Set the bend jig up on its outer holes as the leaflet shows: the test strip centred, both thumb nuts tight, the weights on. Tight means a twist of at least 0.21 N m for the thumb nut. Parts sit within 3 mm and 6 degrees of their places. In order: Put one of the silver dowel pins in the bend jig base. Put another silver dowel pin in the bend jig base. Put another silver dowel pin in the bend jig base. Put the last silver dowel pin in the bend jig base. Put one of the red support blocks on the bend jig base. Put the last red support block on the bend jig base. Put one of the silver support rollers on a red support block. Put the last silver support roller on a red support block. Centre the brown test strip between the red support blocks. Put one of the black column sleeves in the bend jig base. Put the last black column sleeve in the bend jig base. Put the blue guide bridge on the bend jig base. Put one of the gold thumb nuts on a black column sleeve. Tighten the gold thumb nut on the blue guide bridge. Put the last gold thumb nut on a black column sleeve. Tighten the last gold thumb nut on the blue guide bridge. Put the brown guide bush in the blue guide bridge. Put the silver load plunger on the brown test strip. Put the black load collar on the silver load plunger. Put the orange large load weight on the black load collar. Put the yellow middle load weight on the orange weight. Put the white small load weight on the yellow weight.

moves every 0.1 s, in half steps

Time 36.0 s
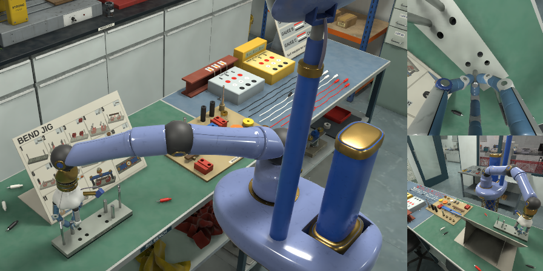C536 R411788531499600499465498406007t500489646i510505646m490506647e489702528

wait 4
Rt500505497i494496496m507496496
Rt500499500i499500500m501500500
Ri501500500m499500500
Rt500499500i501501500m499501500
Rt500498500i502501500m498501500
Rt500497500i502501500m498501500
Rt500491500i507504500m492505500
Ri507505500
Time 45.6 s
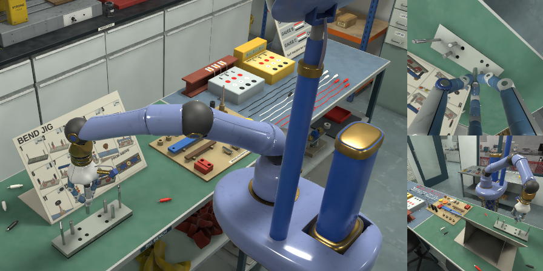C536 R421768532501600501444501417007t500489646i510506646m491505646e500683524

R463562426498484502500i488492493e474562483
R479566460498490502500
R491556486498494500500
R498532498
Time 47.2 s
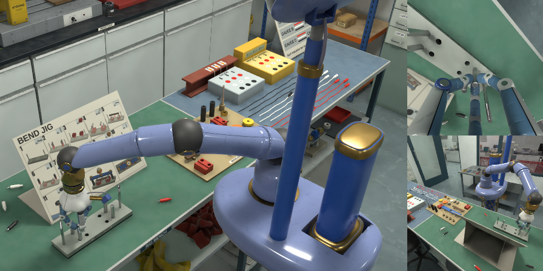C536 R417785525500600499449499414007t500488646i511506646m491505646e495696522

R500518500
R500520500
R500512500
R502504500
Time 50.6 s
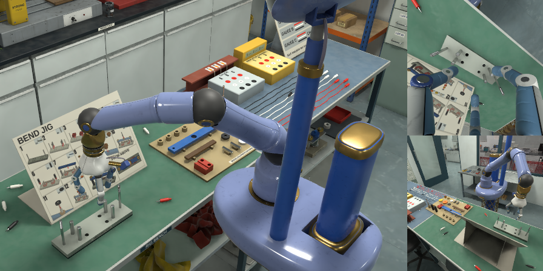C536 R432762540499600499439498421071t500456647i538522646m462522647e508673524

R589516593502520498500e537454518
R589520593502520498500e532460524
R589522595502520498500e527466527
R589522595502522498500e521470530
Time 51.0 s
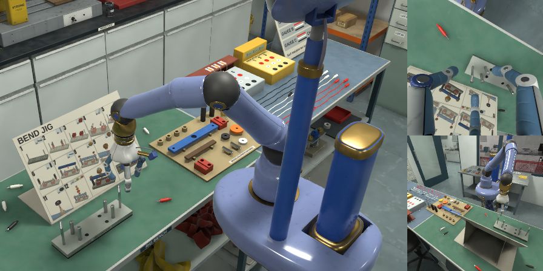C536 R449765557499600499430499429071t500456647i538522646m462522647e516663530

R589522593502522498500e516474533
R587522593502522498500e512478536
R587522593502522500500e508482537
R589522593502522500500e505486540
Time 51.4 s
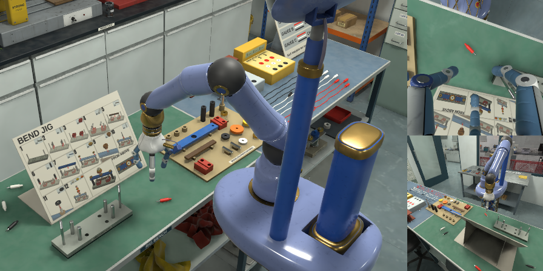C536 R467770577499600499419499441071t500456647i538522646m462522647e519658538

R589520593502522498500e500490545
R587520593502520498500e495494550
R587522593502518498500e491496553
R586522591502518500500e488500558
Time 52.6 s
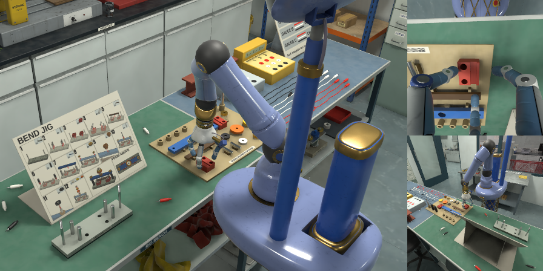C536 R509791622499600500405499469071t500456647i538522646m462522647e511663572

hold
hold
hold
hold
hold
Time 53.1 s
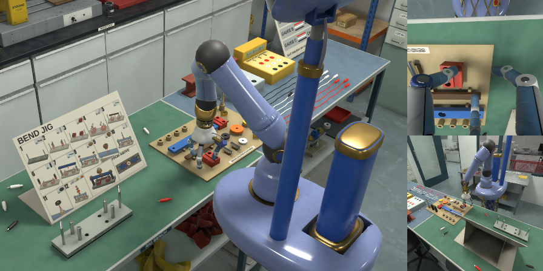C536 R509791622499600500405499469071t500456647i538522646m462522647e511663572

R500480502500506500500
R505462503500516500500
R514466507500542500500
R520484514500566500500
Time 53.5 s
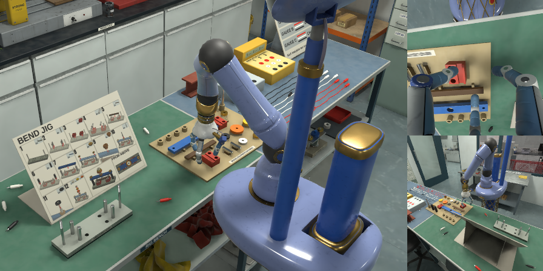C536 R510785623499600500401499484071t500456647i538522646m462522647e513660569

R520498516500578500500e478518495
R520504516500580500500e470524496
R520508514500578500500e472526502
R520512514500576500500e473528506
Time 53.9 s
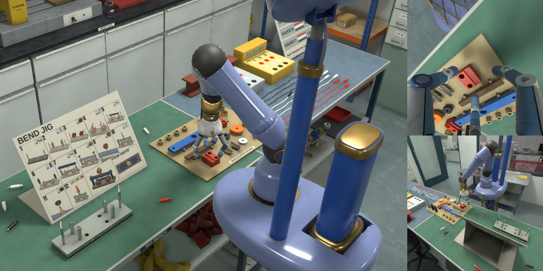C536 R514785626500600500409500541071t500456647i538521646m462522647e508665569

R515520511500564500500
R510526508500548500500
R505518505500526500500
R502506502
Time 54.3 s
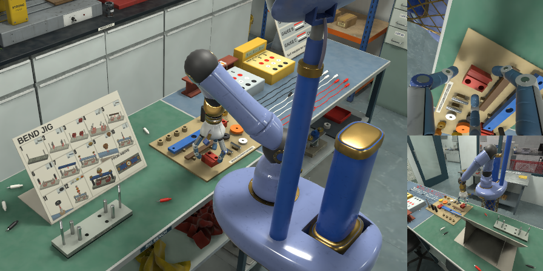C536 R517790628500600500430500571071t500456647i538521646m462522647e503670571

hold
hold
hold
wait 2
R506514509t500506500i495498500m505498500
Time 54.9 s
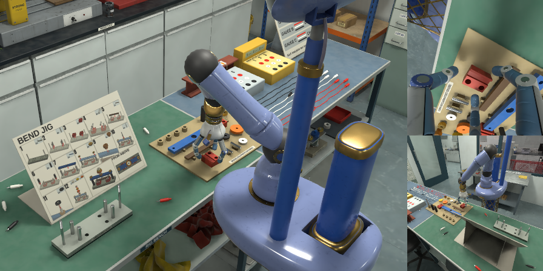C536 R517790628500600500430500571071t500456647i538521646m462522647e503670571

R512530516t500511500i490495500m510495500
R509536512t500512500i490494500m511494500
R505530503t500510500i490494500m510494500
R502518500502500500500t500505499i494497499m506496499
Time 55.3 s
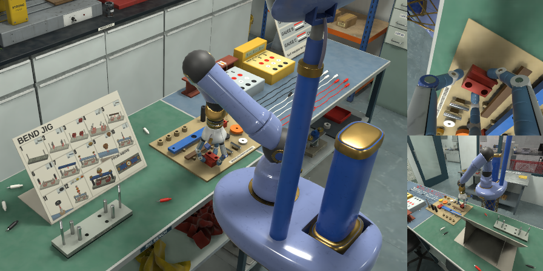C536 R518797630500600500430500571049t500469647i529516647m471516647e502674577

Rt500508497i488494496m512493495
Rt500513494i480490491m519490491
Rt500513495i479489491m521489491
Rt500510496
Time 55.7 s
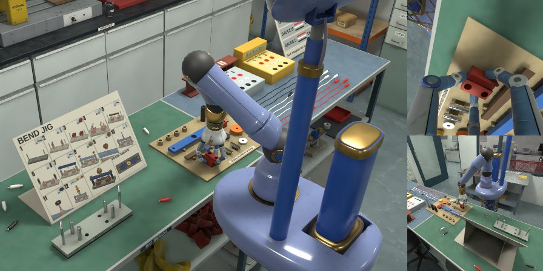C536 R518798630500600500430500571041t500475644i527513646m473513646e501674578

Ri480491492
Rm520492492
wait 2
R494474493e503488475
R483450481e509474451
R455446457e512468424
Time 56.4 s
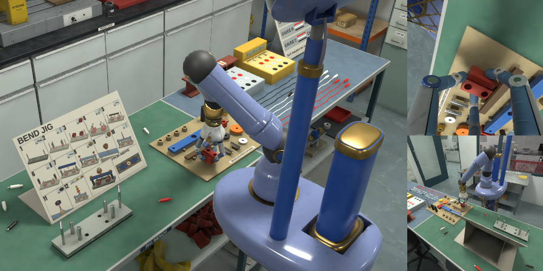C536 R516791627500600501430500571041t500475644i527513646m473513646e502671572

R430452434500498500500e511472405
R414458419e514480396
R413464413500498500500e518486400
R413466413498496502500e520492405
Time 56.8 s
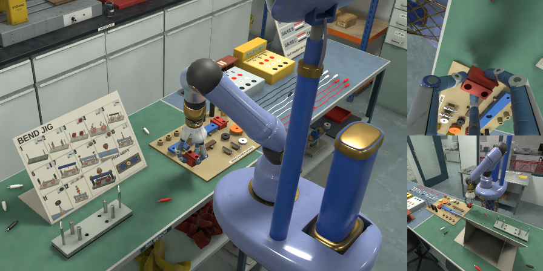C536 R500784612501600501429500570041t500475644i527513646m473513646e505666551

R411464415t500509497i479492492m521492492e521496413
R411464415
R411464413500496500500
R411464413e521508438
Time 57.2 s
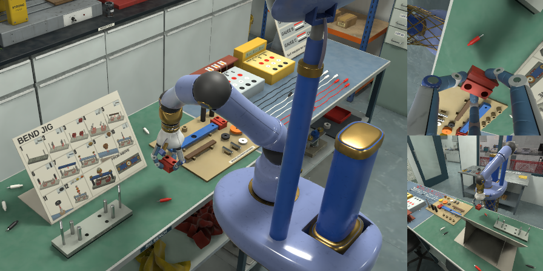C536 R479775591501600501427500568041t500475644i527513646m473513646e510666533

R411464413498496502500e516514445
R411464415e512516452
R411464415498496502500e505518460
R411464415e501520467
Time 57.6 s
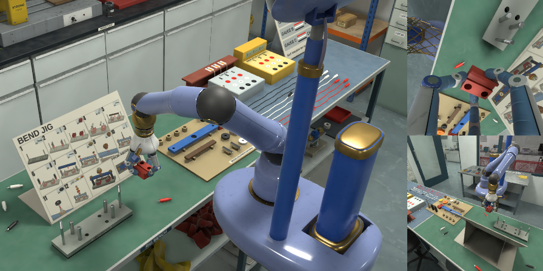C536 R460768572501600501425500567041t500475644i527513646m473513646e513670521

R411466415e496524474
R411474413498498502500i479493491m521493491e487530478
R413492415498496502500e478538482
R427530432
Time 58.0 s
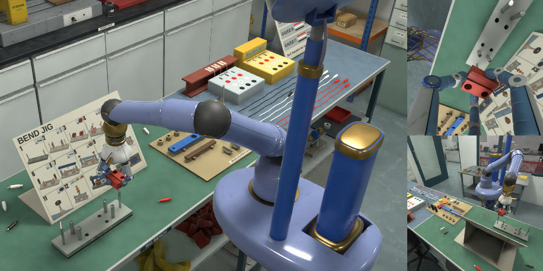C536 R441765554501600501424500565041t500476644i527514646m473513646e510677516

R446566453498498502500
R470572476498498502500
R490556492
R498530500i478493491
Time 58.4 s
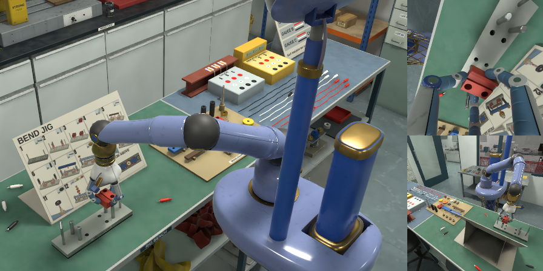C536 R436778549501600500424501565041t500476644i527514646m473514646e504686514

hold
hold
hold
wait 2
Rm522493491
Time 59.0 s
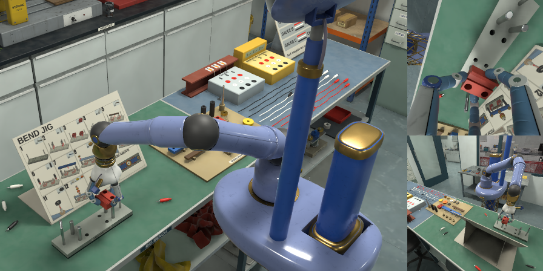C536 R436779549500600500424500565041t500476644i527514646m473514646e504687515

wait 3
R500504502500498500500t500508497i478494491
R498512500502496500500e495514495
R498514500
R498512500
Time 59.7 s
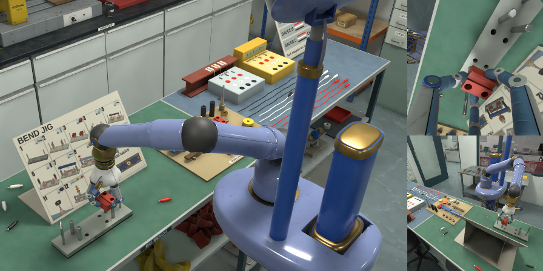C536 R436782549501600501423500564041t500476644i527514646m473514646e503689514

R500518500
R500528500
R500538500
R502544500
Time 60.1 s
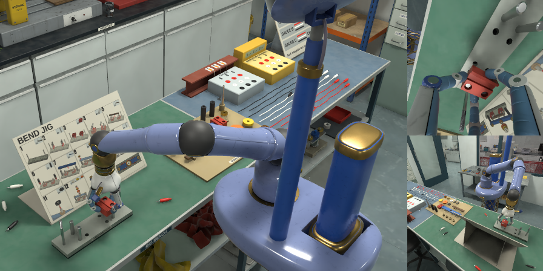C536 R435787549501600501423500564041t500476644i527514646m473514646e501692514

R500536500500500502500
R500524500m522494491e493518495
R500512502
hold
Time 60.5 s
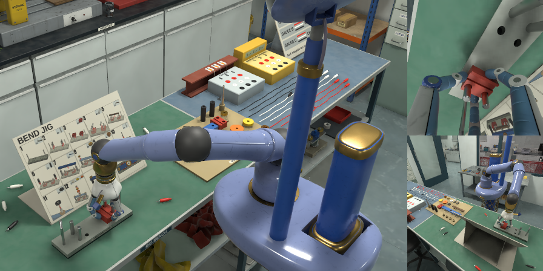C536 R435795549500600501423500564041t500476644i527514646m473514646e500695513

R502498500
hold
Ri477494491
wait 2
R500500500t500504498i488497496m512497496
Rt500499500i500499500m501500500
Ri501500500m499500500
Rt500498500i501501500m499501500
Rt500498500i501501500m499501500
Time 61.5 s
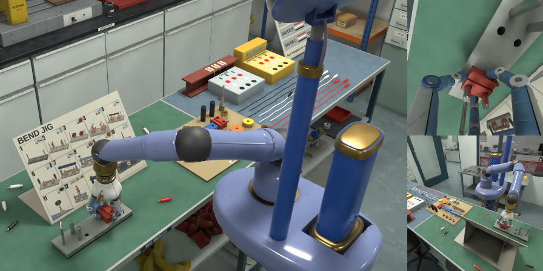C536 R435795549500600501423499564045t500474644i529515646m471515646e500695513

Rt500497500i502502500m499502500
Rt500489501i508505500m493506500
Rt500483502i512508500m488509500
Rt500484502i509506500m490507500
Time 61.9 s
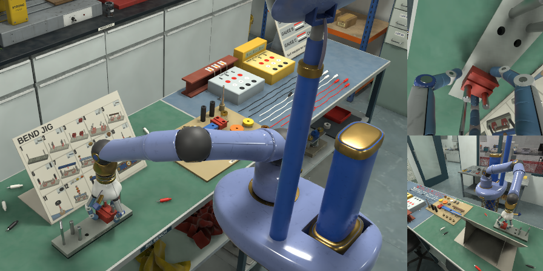C536 R435795549500600501423499564067t500461646i537521646m463521646e500695513

Rt500490501m495504500
hold
Rt500498500
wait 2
R500484500
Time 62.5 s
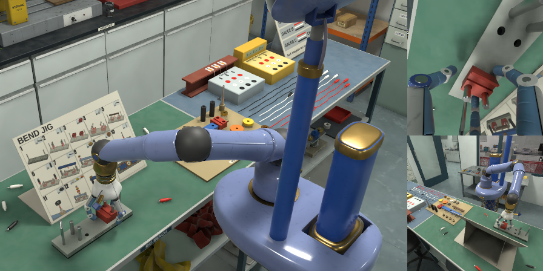C536 R435795549500600501423499564076t500454646i540523646m460523646e500695513

R500456500
R502424502500502500500
R505398503500506500500e525452503
R509384512500514498500e528448506
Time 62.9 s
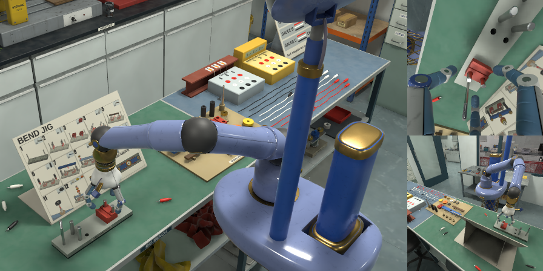C536 R436780549500600501424499565076t500454646i540523646m460523646e504687514

R519382529500524498500e527448512
R532398552498532500500e526450517
R549422579500536500500e521456522
R559454597500538498500e510466526
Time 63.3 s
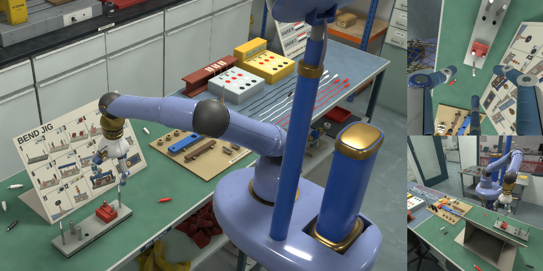C536 R442758560499600501439499580076t500454646i540523646m460523646e510676517

R565486606500542498500e498478529
R566510610500546498500e489490531
R566520610502546500500e481500533
R566526610502548500500e475506536
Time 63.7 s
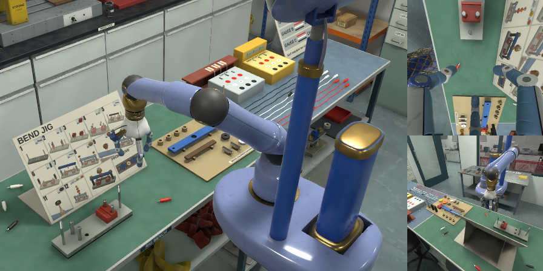C536 R454758580500600500464500593076t500454646i540523646m460523646e508673524

R567526608502550500500e469510544
R567526608500552500500e464514551
R565526608500554500500e462516558
R565526608502554500500e462520566
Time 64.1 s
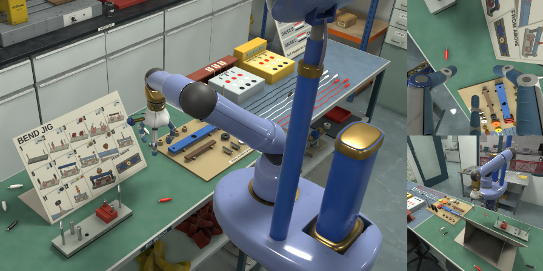C536 R470764606500600500506501600076t500454646i540523646m460523646e501675535

R565526608502554500500e465524571
R565524608502552500500e467528579
R565524606502552500500e470530585
R565526606502552500500e475532592
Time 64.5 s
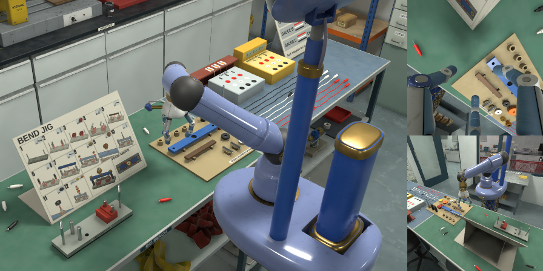C536 R484770630500600500545500589076t500454646i540523646m460523646e494681553

R565526606502552500500e481536597
R565524608502550502500e490538601
R565524608502548502500e499538603
R565526608502544500500e505542605
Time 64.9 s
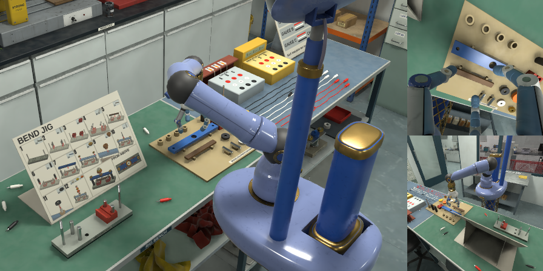C536 R499776653500600500575500566076t500454646i540523646m460523646e491689575

R563526609502542500500e515542605
R563524609502540502500e526544605
R565524606502538502500e533546601
R563524605502534502500e543544599
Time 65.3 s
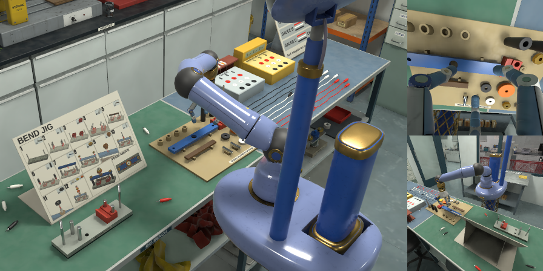C536 R513781676500600499592500540076t500454646i540523646m460523646e497699599

R560524601502528500500e552544595
R547528584502522500500e550538575
R528534553502514502500e533534548
R512526526504506501500
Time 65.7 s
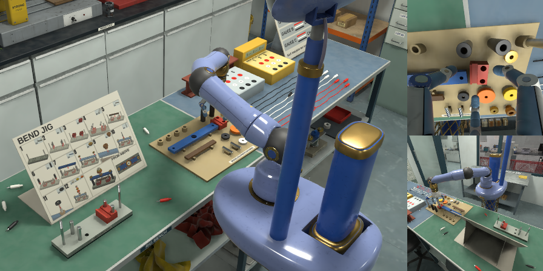C536 R523788693500600499597500524076t500454646i540523646m460523646e507708616

R502512510
hold
hold
hold
hold
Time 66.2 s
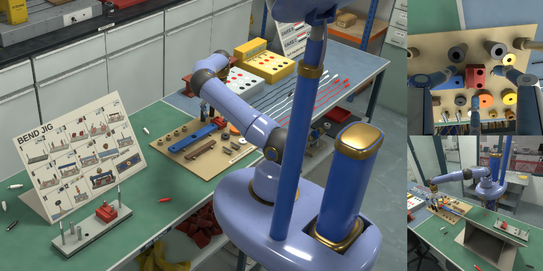C536 R524790695500600500597500523076t500454646i540523646m460523646e507709616

hold
hold
R505518497
R509536494
R505540495
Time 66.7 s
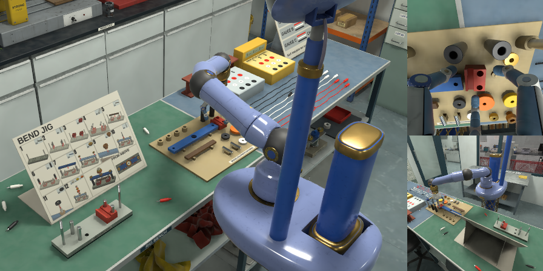C536 R524794694500600500597500523076t500454646i540523646m460523646e507711616

R502532498
R502518500
hold
hold
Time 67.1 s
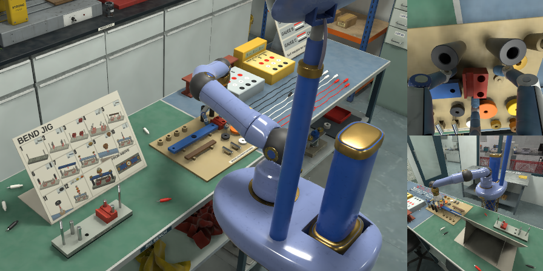C536 R525798694500600500597500523076t500454646i540523646m460523646e507712617

R498500500
Rt500510500i492496500m507495500
R500500500t500511501i493497501
Rt500511500i493496501
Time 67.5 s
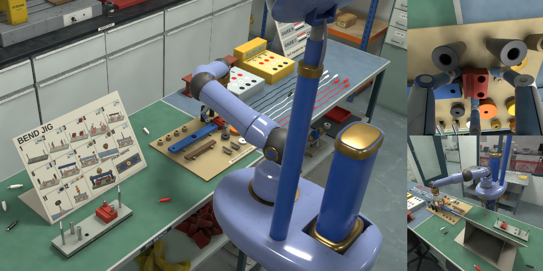C536 R525798694500600500597500523063t500463647i535520647m465520647e507713617

Rt500511500i493496501m504498500
Ri493496500m506497500
Ri492496500m508496500
Rt500507499i493496499
Rt500510498i492495498m509495499
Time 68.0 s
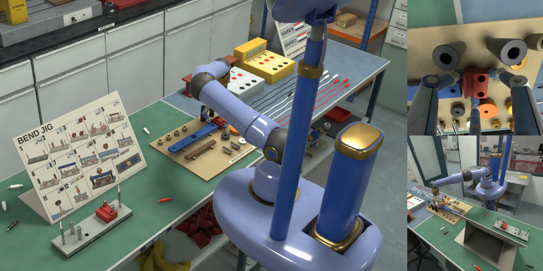C536 R524798694500600500597500523053t500470648i529517648m466520648e507712617

Rt500512497i492495498m510494498
Rt500514496m509494498
Rt500515494
Rm508494498
hold
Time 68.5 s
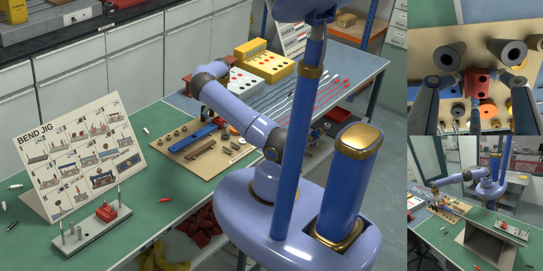C536 R524798694500600500597500523052t500472647i529519648m466520648e507713617

R502496500
R500472498498496502500
R496442491498492502500e495470487
R480420468500482500500
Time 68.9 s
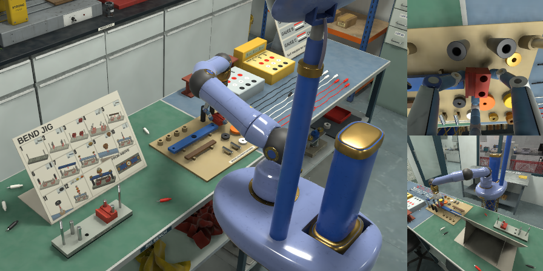C536 R524790692499600500596500528052t500474646i529520648m466520648e507709616

R462414441500470500500
R444432416500462500500
R436460398500458498500e451450400
R430478389498452498500e454462394
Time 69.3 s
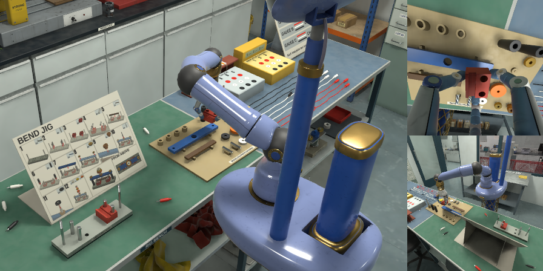C536 R512779674499600501584500554052t500474646i529520648m466520648e498696598

R428482389498448498500
R428482389498444498500
R428482389498442498500
R428482389498438498500e495464397
